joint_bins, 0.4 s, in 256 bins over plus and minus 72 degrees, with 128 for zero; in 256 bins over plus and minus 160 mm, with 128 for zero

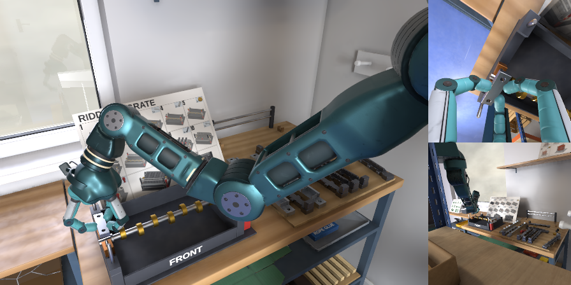R joints -58 37 82 30 -92 138, 306 474 110, -1 0 -100, 33 -94 0, 21, tips 0 -24 136, 14 8 135, -15 8 135. Torso joints 660. Base. Camera -205 324 562, 87 -15 -46, -18 -98 -1

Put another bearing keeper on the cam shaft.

127 128 127 126 128 128 11 128 128 128 128 128 128 128 128 128 128 128 128 128
